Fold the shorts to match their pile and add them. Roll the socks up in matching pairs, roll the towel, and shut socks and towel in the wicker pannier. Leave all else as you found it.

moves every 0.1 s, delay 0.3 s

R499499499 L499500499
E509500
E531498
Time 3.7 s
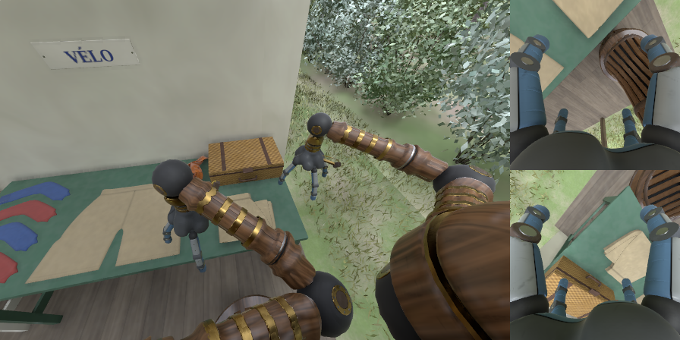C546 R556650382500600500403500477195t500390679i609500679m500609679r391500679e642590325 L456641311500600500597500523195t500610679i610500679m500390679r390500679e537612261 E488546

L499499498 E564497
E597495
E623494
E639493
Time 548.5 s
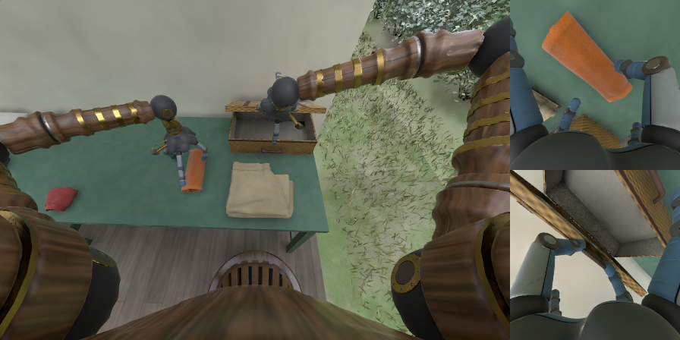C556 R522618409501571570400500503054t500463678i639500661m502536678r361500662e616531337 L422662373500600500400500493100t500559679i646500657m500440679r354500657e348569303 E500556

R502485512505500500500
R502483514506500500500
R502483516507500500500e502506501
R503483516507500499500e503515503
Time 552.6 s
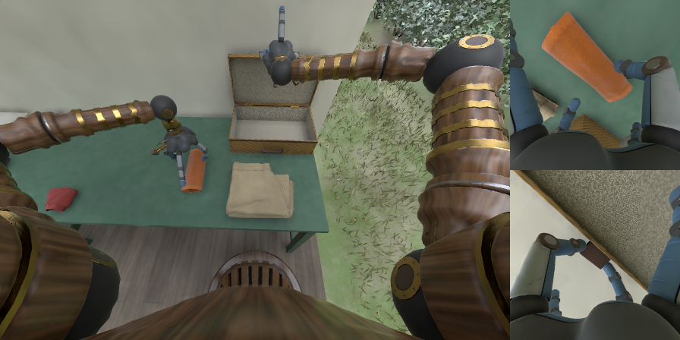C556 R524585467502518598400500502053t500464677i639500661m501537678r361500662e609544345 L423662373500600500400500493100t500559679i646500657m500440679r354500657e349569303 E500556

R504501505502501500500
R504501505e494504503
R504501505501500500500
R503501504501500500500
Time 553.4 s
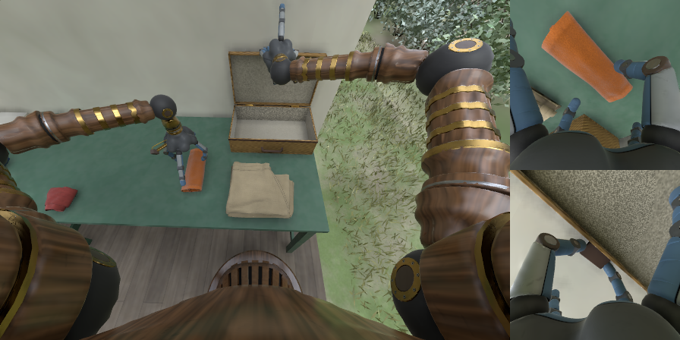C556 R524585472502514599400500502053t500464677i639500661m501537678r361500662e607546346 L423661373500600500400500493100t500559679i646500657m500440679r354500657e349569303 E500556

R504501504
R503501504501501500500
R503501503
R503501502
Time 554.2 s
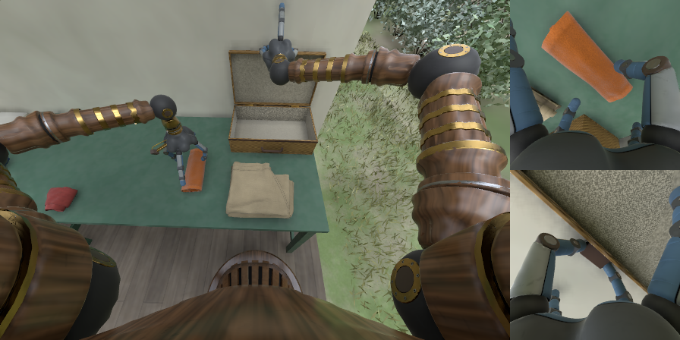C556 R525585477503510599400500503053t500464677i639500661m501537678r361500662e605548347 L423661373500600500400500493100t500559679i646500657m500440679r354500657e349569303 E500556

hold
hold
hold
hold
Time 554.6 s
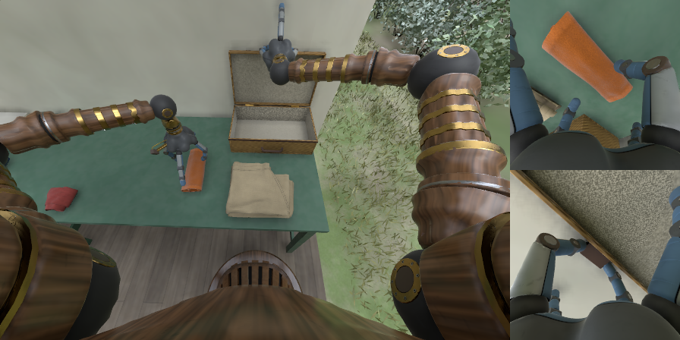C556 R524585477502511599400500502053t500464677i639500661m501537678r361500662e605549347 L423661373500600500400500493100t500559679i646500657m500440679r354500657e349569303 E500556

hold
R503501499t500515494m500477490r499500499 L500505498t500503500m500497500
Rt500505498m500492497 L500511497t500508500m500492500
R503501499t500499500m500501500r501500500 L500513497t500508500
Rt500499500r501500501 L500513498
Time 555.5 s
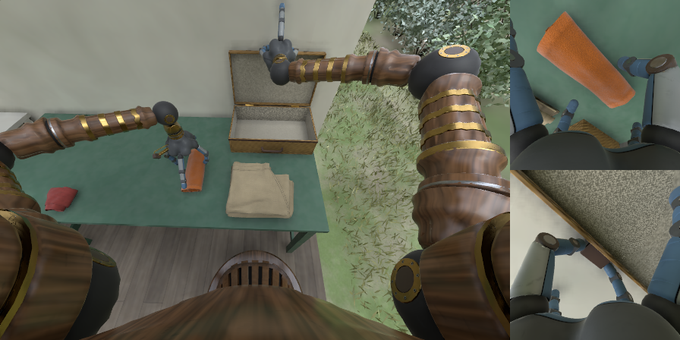C556 R525585477502510599400500502058t500463678i639500661m501540679r361500662e605549347 L422668372500600499400500493115t500567679i646500657m500433679r354500657e348572302 E500556

Ri504500498m499511500r494500497 L500513499e504507504
R501500498t500495501i504500498m499510500r496500498 L501513499e504505505
Rm499507500r497500498 L501512499e504508504
Ri501500499m500502500 L501513498e504511503
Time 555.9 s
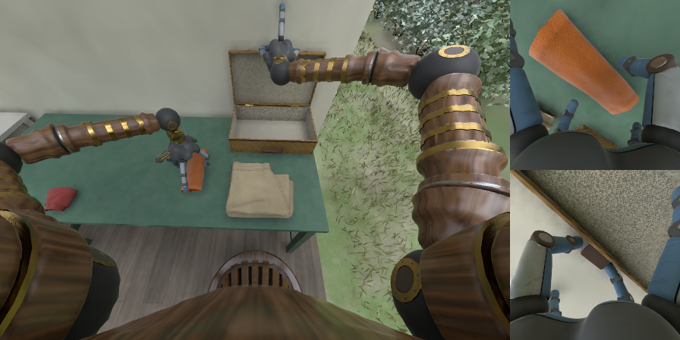C556 R525585477502510599400500502071t500455678i642500660m501545678r359500661e605549347 L422674372500600500400500494115t500568679i646500657m500433679r354500657e349576302 E500556

Rm500498500 L500513499e504510503
Rm500496501r499500499 L501512499
R501499498 L501506499
Ri501500500 L501501499
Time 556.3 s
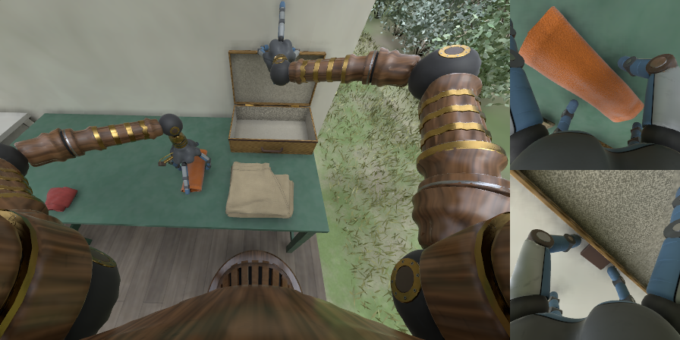C556 R525585476503511599400500503081t500452679i645500658m500552678r355500658e605549347 L422680372500600500400500494115t500568679i646500657m500433679r354500657e349579302 E500556

Rm500499500
hold
R501499496 Lt500497500m500503500
R500496480 Lt500491500m500508500
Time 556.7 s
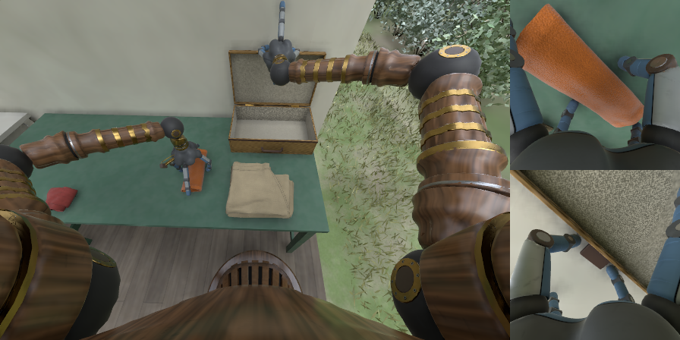C556 R525585476503511599400500503078t500452679i647500657m500549679r355500658e605549347 L422683372500600500400500494115t500568679i646500657m500433679r354500657e350581302 E500556

R499494462e512494494 L501500499t500488500m500512500
R500494454499501501500e514490492 Lt500488500m500512500
R500496454498500501500e512489492 Lt500488500m500512500
R502499456494500500500 Lt500487500m500512500
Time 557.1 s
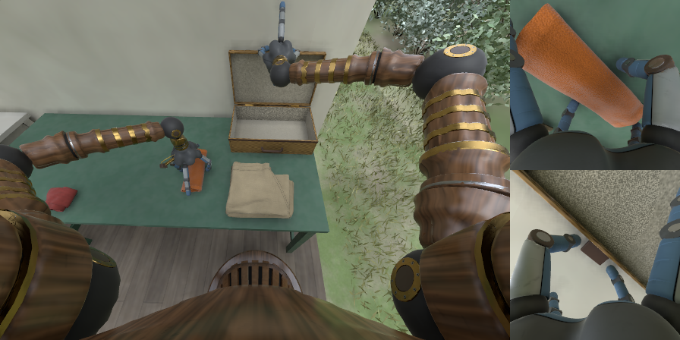C556 R525585471502511599400500502077t500452679i646500658m500549679r355500658e607548346 L422683372500600500400500494106t500562679i646500657m500437679r354500657e350581302 E500556

R506501457490500500500 Lt500487500m500511500
R509503457488500500500e519481485 Lt500487500m500512500
R512506457487499500500e518481484 Lt500487500m500512500
R514507458487499500500e518483483 Lt500487500m500512500
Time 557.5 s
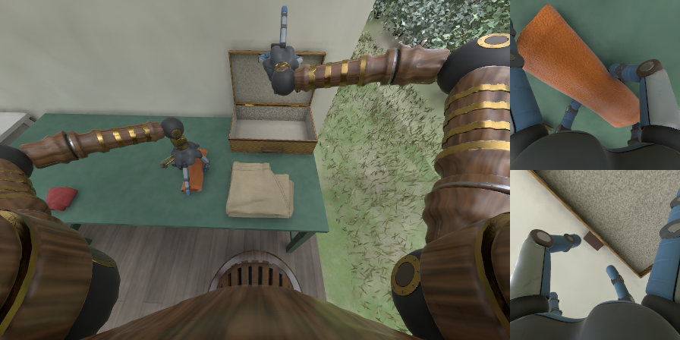C556 R525584451502517599400500502077t500452679i646500658m500549679r354500657e614542342 L422683372500600500400500494076t500547679i646500657m500451679r354500657e350581303 E500556

R517510458487500501500e519486482 Lt500487500m500512500
R518511458488500501500e520487481 L502500499t500494500m500512500
R519512459488499500500e519488480 Lt500498499m500502499
R519513459487499500500e519488479 Lt500493497i497500502m500507497r502500502
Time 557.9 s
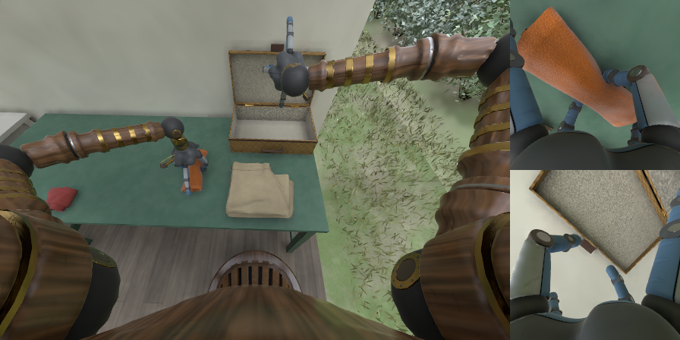C556 R530588433501535594400500501077t500452679i646500658m500549679r354500657e623534335 L422683372500600500400500494048t500532679i646500657m500464679r354500657e350581303 E500556

R519514459487500500500e523503481 Lt500489496i494500505m500511495r507500506
R518513459487500500500e526514482 Lt500488495i492500506m500514494r508500506
R517514459487499501500e521508481 Lt500493497i492500506r508500506
R515513459487499501500 Lt500495498i492500506r508500506
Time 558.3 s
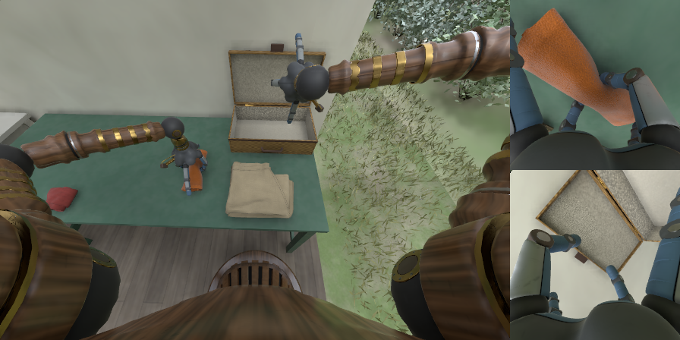C556 R538594416500551586400500500077t500452679i646500658m500549679r354500657e632529326 L422683372500600500400500494033t500525678i644500658m500472678r355500658e350581303 E500556

R514512459486500500500 Li492500505m500505498r508500505
R513512459485500500500 Li492500505r508500505
R512513460484500500500e509491484 Li492500505r508500505
R511514460484500500500e508491485 L501499499i494500504m500504499r508500505
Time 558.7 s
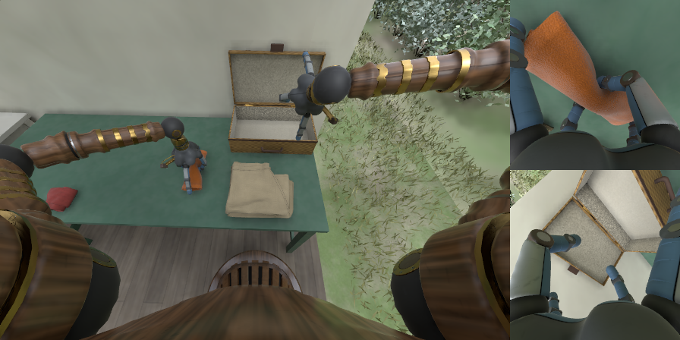C556 R544600400499564577400499499077t500452679i646500658m500549679r354500657e642531317 L422683372500600500400500494019t500518676i636500665m500480675r364500665e350581303 E500556

R511514460484500500500e508494486 Lt500498499i494500504m500502499r508500504
R511514460484500500500e508497487 Lt500499500i494500504m500502500r508500504
R511515460484500500500e508499488 Li494500504m500501500r507500504
R511516460484500500500e508501489 Lt500500501i494500503m500500501r503500502
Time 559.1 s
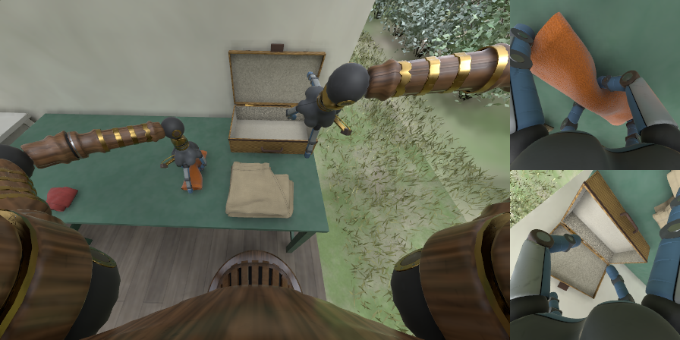C556 R550607380499581559400500499077t500452679i646500658m500549679r354500657e647527309 L422683372500600500400500494018t500518676i627500671m500480675r375500672e350581303 E500556

R511516461484500501500e508503489 Li499500500m500499500r498500500
R511517461484500501500 L501500500t500500501i505500497m500499501r493500497
R510517461484500500500 Li510500495m500499501r490500495
R510518461483500500500 Li511500494m500498501r490500494
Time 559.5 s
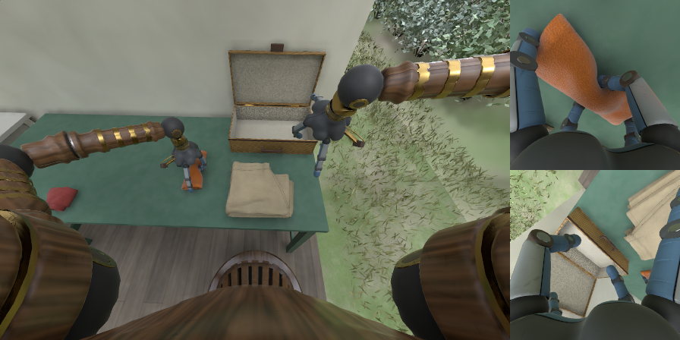C556 R555613365500591542400500499077t500452679i646500658m500549679r354500657e651526303 L422683372500600500400500494021t500519677i621500675m500479676r381500675e350581303 E500556

R509518461483500500500e506508496 Li510500494r490500493
R509519461484500500500e505508497 Li509500494r491500494
R508518463485500500500e505510498 Lt500501500i507500495r492500494
R505511477491500500500 Li506500496r494500495
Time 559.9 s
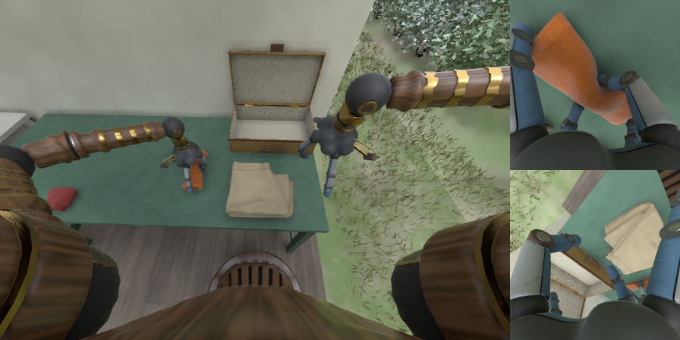C556 R560622346499599517400499499077t500452679i646500658m500549679r354500657e655529298 L422683372500600500400500494024t500520678i630500669m500476678r370500670e350581303 E500556

R502503492 Li505500496m500500501r496500496
L500499499r496500497
Li503500497
Lr498500499
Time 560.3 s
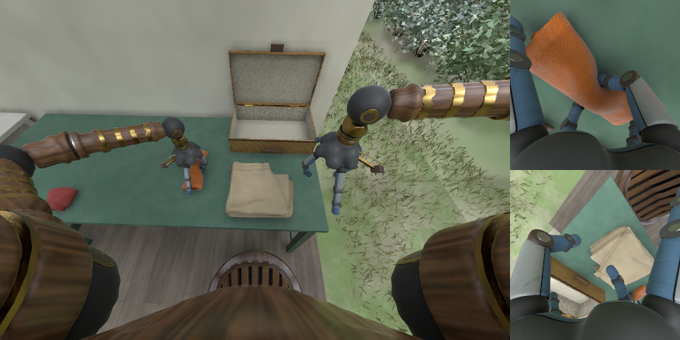C556 R563628333499600501400499499077t500452679i646500658m500549679r354500657e657532296 L422683372500600500400500494026t500521679i640500663m500475678r361500663e350581303 E500556

Lr499500499
Lt500496500i502500498m500503500r498500498
Li502500498
Lt500496500
Lt500496500i502500498m499503500r498500498
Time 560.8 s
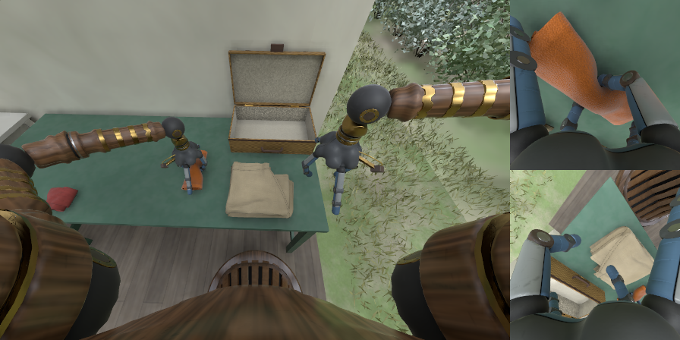C556 R563628334500600501400500499077t500452679i646500658m500549679r354500657e657532296 L422683372500600500400500494026t500521679i639500663m500475679r357500660e350581303 E500556

Lt500496499i502500498
Lt500496500i502500498r498500498
Lt500496500i502500498r498500498
Lt500496499i502500498r498500498
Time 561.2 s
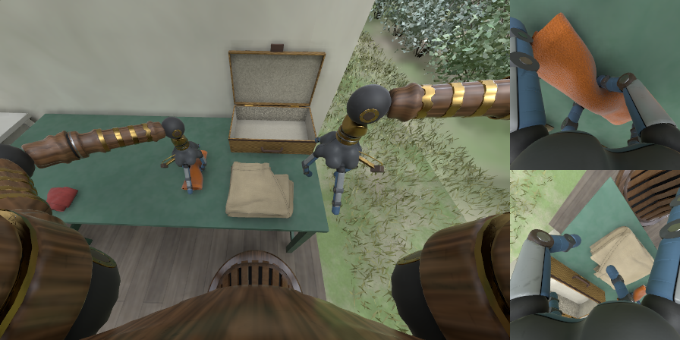C556 R563628334500600501400500499077t500452679i646500658m500549679r354500657e657532297 L422683372500600500400500494022t500518679i637500666m500476680r355500658e350581303 E500556

Lt500495499i502500498
Li503500498
Lt500495499i503500498
Lt500494498i502500498
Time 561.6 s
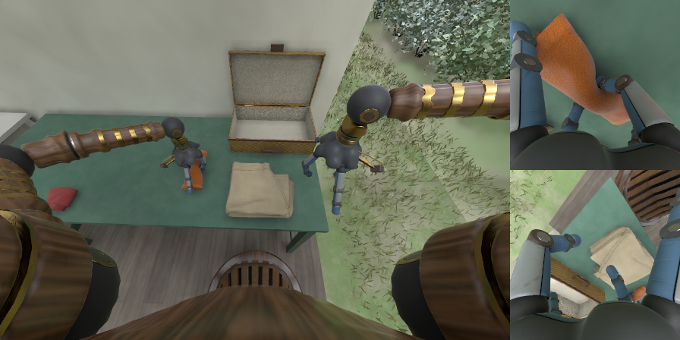C556 R563628334500600501400500499077t500452679i646500658m500549679r354500657e657532297 L422683372500600500400500494019t500515680i632500669m500476680r353500656e350581303 E500556

Lt500493497i502500498
Lt500491496
L501500499t500493496
L501498499t500495497i502500498
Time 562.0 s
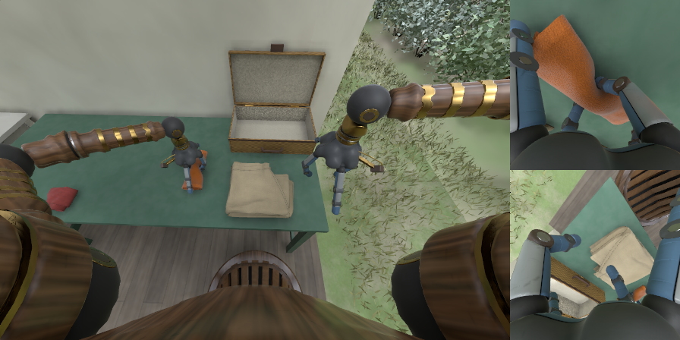C556 R563628334500600501400500499077t500452679i646500658m500549679r354500657e657532297 L422682372500600500400500494017t500512680i632500669m500476680r352500655e350581304 E500556

L500497499t500497498i502500498
L500496499
L500495499i502500498
L500494499i502500498
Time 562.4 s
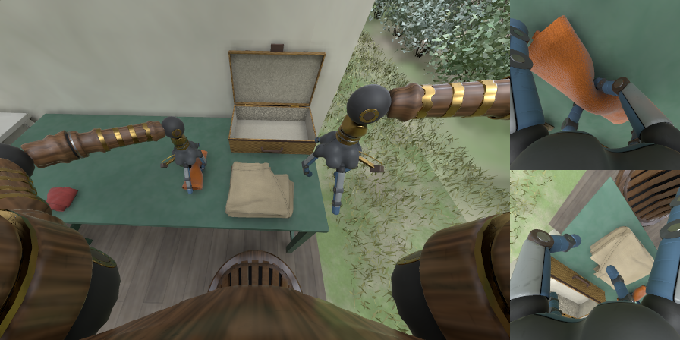C556 R563628334500600501400500499077t500452679i646500658m500549679r354500657e657532297 L422682372500600500400500494016t500510679i634500667m499475681r352500655e350581303 E500556

L500494499
L501492499i502500498
L501491499i502500498
L500490499
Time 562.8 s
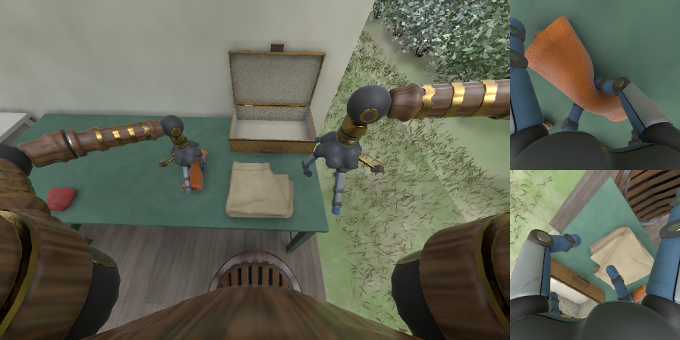C556 R563628334500600501400500499077t500452679i646500658m500549679r354500657e657532296 L422680372500600500400500494017t500510679i637500664m499474681r352500655e349580303 E500556

L500489499i502500498
L500487499i502500498
L500486500
L500486500499500500500
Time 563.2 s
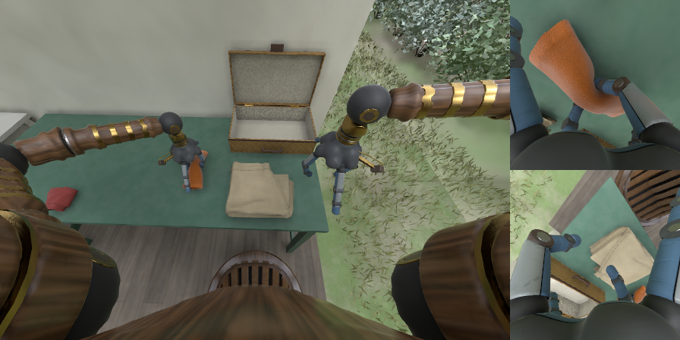C556 R563628334500600501400500499077t500452679i646500658m500549679r354500657e657532296 L422677372500600500400500494017t500510679i639500662m499474681r352500655e349578303 E500556

L501485499e501489504
L500485499
L500485499
L500487499
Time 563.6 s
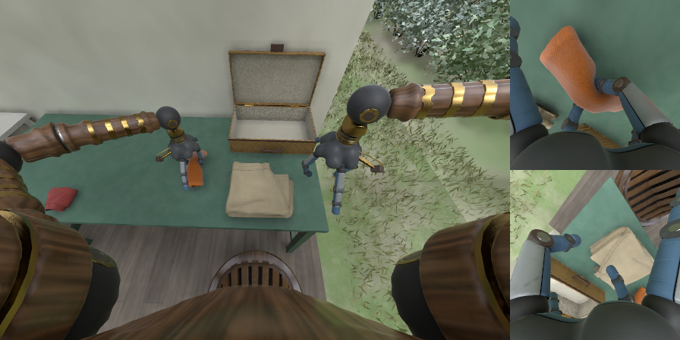C556 R563628334500600501400500499077t500452679i646500658m500549679r354500657e657532297 L422671372500600500400500494017t500510679i640500661m499474681r352500655e349576303 E500556

hold
L500498499
hold
hold
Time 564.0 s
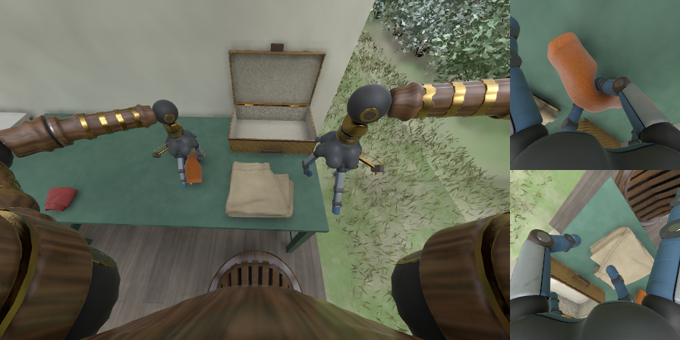C556 R563628334500600501400500499077t500452679i646500658m500549679r354500657e657532296 L422665372500600500400500494017t500510679i640500661m499474681r352500655e348571303 E500556

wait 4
Lt500493496m500503500
Lm501505498
Lm501506497
Lm501506497
Lm501506497
